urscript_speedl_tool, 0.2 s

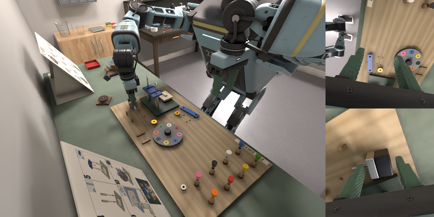R -161 473 636, 0 100 1, -36 -1 93, 56. L 182 296 446, 0 100 0, -83 0 -56, 54. Base. Camera 522, -2 64 77, 100 3 0

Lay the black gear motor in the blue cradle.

speedl(in_tool([0.001, 0.000, 0.000, -0.01, -0.04, 0.00]), a=5) # right
rq_move(218) # right
speedl(in_tool([0.000, 0.000, 0.000, 0.00, 0.00, 0.00]), a=5) # left
rq_move(130) # left
set_base([0.000, 0.000, 0.00])
